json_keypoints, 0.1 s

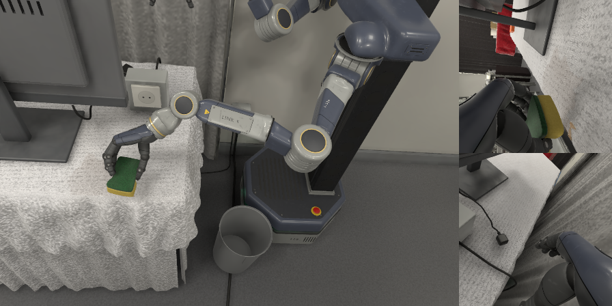R 590 -46 1086, 0 0 -100, 100 0 0, 96, tips 15 -12 123, 21 106 124, 4 106 125, -13 107 122, -28 104 102. L 668 462 901, 20 59 -78, -97 23 -8, 44, tips 16 -13 125, 21 -73 125, 4 -71 126, -13 -67 122, -28 -67 109. Camera 479 971 1617, -8 -63 -77, -100 2 10
{"right": {"points": [590.6, -45.6, 1205.5, 532.3, -45.8, 1085.6, 648.3, -45.9, 1085.4], "thumb": [14.9, -12.0, 123.1], "index": [21.1, 105.6, 124.2], "middle": [3.9, 106.3, 125.3], "ring": [-12.6, 106.7, 121.6], "little": [-28.2, 104.4, 102.2]}, "left": {"points": [643.3, 390.5, 994.5, 636.6, 469.0, 898.5, 698.8, 454.3, 903.6], "thumb": [15.6, -12.9, 125.0], "index": [21.1, -72.7, 125.4], "middle": [3.7, -71.3, 126.0], "ring": [-13.1, -66.7, 122.3], "little": [-27.6, -67.2, 109.5]}}

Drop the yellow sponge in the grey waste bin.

{"right": {"points": [590.4, -45.8, 1205.5, 532.3, -45.9, 1085.6, 648.3, -46.0, 1085.4]}, "left": {"points": [647.0, 386.4, 981.4, 647.5, 463.3, 886.0, 695.5, 451.9, 889.9], "thumb": [14.9, -19.2, 124.6], "index": [21.1, -69.3, 124.9], "middle": [3.8, -69.2, 125.5], "ring": [-12.7, -65.2, 121.3], "little": [-27.5, -67.7, 109.5]}}
